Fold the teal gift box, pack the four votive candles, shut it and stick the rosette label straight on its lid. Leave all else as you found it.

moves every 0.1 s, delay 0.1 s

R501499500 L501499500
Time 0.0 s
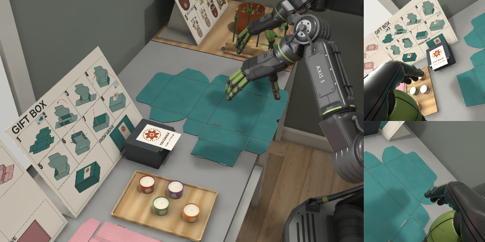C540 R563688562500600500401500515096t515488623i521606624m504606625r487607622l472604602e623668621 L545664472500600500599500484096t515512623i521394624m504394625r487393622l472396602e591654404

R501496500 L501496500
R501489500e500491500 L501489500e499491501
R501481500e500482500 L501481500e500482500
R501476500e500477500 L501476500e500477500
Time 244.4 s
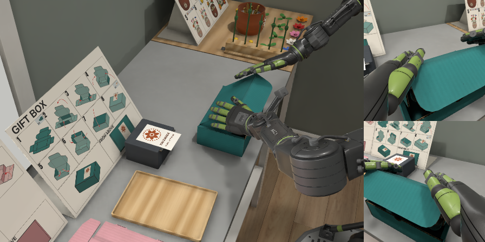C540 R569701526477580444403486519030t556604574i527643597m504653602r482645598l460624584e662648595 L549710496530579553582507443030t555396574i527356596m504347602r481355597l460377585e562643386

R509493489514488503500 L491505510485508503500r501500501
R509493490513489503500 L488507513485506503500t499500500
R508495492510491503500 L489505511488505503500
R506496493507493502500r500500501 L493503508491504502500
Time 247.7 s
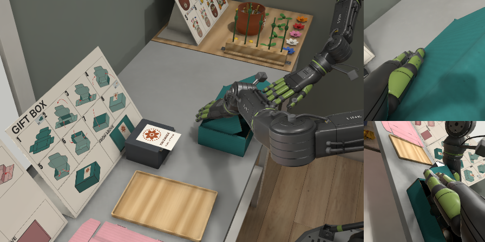C540 R583705506480597490412478457030t556604574i527643597m504653602r483645598l460624584e644640589 L538720505527596509569487429030t555396574i527356596m504347602r482355597l460377585e556649409

Lt502501501e507529497
L502499500t503501501e507524499
Le504513501
Lt499499500
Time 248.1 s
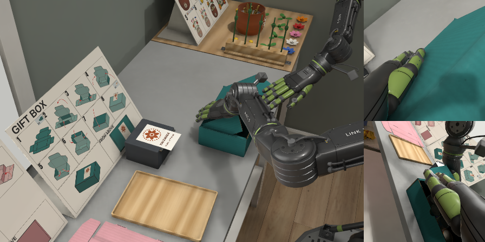C540 R583705506480597490412478457030t556604574i527643597m504653602r483645598l460624584e644640589 L538720505526596509570488429030t557397575i527356596m504347602r482355597l460377585e559661407

hold
Lt499499500
hold
Re503508501
Re509521503
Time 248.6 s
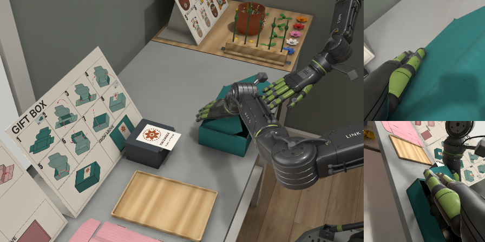C540 R583705506480597490412478457030t556604574i527643597m504653602r483645598l460624584e644640589 L538720505526596509570488429030t557397574i527356596m504347602r482355597l460377585e560662407

R502500499e512529503 Lt498499500
Re511530500
Re511529499
Re511529497 Lt500501500
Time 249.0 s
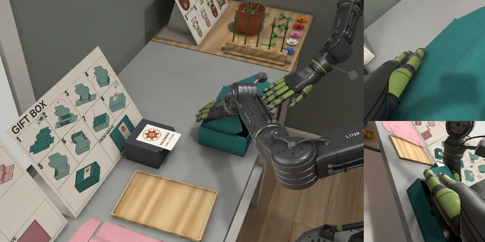C540 R583705506480597490412478457030t556604574i527643597m504653602r483645598l460624584e648651590 L538720505526596509570488429030t556396574i527356596m504347602r482355597l460377585e560662407

R501500499e511529496 Lt500501500
Re511530494 Lt500501500
R502500499500500500500e512531493 Lt499499500
Re511531490 Lt500499500
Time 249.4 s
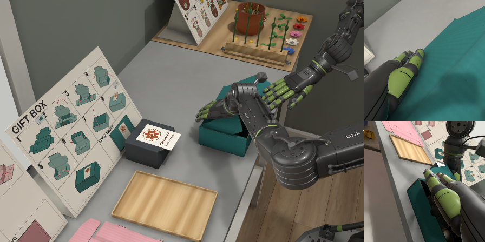C540 R583705507479597490412477457030t556604574i527643597m504653602r483645598l460624584e653664588 L538720505526596509570488429030t554396574i527356596m504347602r482355597l460377585e560662407

Re510530489 Lt499499500
Re510529487 Lt501500500
R501499498e510531484
R501499498500500500500e509531481 Lt501501500
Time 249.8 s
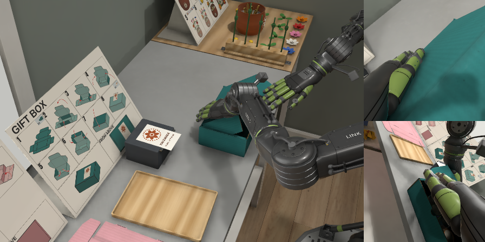C540 R584705507479597490412477457030t556604574i527643597m504653602r483645598l460624584e658677584 L538720505526596509570488429029t555396574i527356596m504347602r482355597l460377585e560662407

Re509531479 Lt501501500
R501501499e508528477 L502499499t501500500
R501508499501499500500e508520485 L505499496500499500500t499500500
R500516499501498500500e508510493 L507500494t499500500
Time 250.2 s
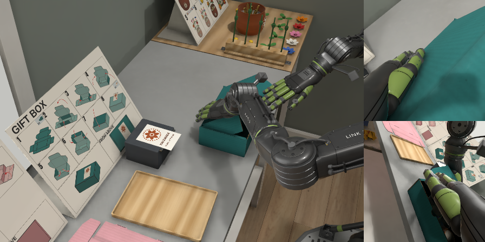C540 R583705506479597490412477458030t556604574i527643597m504653602r483645598l460624584e663690575 L538720505526596509570488429030t556396574i527356596m504347602r482355597l460377585e560662407

R498519500 L505500495499499500500t500500499
R495519502500499500500r500501499 Lt499500500
R491517504 Lt501500500
R489513505 L501500500501500501500
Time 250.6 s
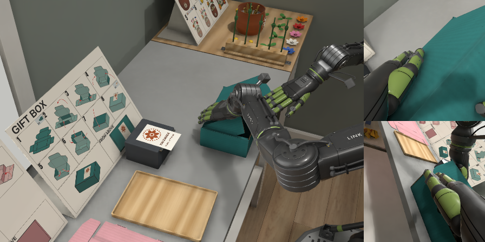C540 R582712507479597490413477456030t556604574i527643597m504653602r482646597l460624584e666693573 L540720503527596509571487431030t555396574i527356596m504347602r482355597l460377585e560662406

R492509503r499498502 L501503500502500504500t503501500i500501501
R496507501 L501505499502500507500t501501501
R500506500r497498501 L501506499503500508500t499500501
R502507499r497498502l500499501 L502507499503500508500t499500501
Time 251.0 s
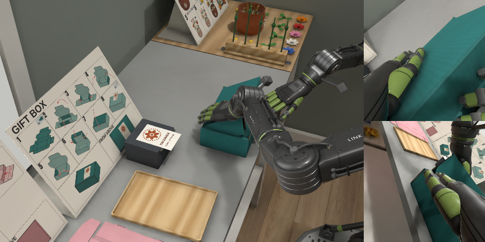C540 R579717508479597490414477455030t556604574i527643597m504653602r484647596l460624584e666694572 L540721503521597511571493430030t556396574i527356596m504347602r482355597l460377585e561663405

R502507499r497497502 L502508499503501509500
R502506499r497497502 L501508499503501509500
R503504499r497497502 L501508499504500508500
R506500500l499500500 L501509499504500508500
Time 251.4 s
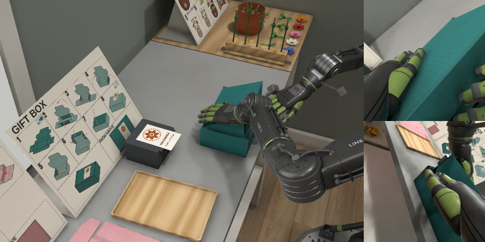C540 R579720508479597490414477455030t556604574i527643597m504653602r483644598l461623585e667695572 L539724504510598516571504430029t555396574i527357596m504347602r482355597l460377585e562666402

R514492504r498500500l498500499 L501509499503500509500
R522485512500500499500r498501500 L501509498503500509500
R518483528500496498500r500501500 L501509499503500509500
R509483542501493498500r502501500l501500500 L500509499503500509500
